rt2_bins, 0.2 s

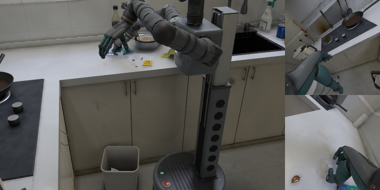R 302 -594 798, 4 0 -100, 100 -3 4, 19, tips 17 23 107, 17 71 108, 6 44 74, -10 40 66, -22 39 60. L 424 24 1077, 0 0 -100, -98 -20 0, 96, tips 15 12 123, 21 -106 124, 4 -106 125, -13 -107 122, -28 -104 102. Camera 581 1181 1543, -20 -84 -51, -97 24 0

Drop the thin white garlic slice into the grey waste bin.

0 127 127 120 128 128 128 203 128 128 128 128 128 128 128 128 128 128 128 128 128 128 128 128 128 128 128 128 128 0 128 128 128 128 128 128 128 128 128 128 128 128 128 128 128
